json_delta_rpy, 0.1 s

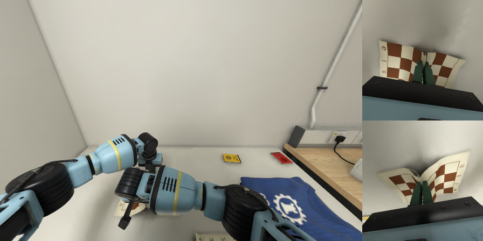R 463 145 926, 34 0 -94, 0 100 0, 4. L 609 149 921, 10 1 -99, -1 -100 -1, 4. Base. Head 0 25. Camera 148 0 1440, 91 0 -42, 0 -100 0

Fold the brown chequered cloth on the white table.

{"right": {"position": {"x": -0.1, "y": -0.7, "z": 2.6}, "rotation": {"roll": 0.1, "pitch": 0.1, "yaw": 0.5}, "grip": 0.00}, "left": {"position": {"x": 0.6, "y": -0.4, "z": 3.2}, "grip": 0.03}}
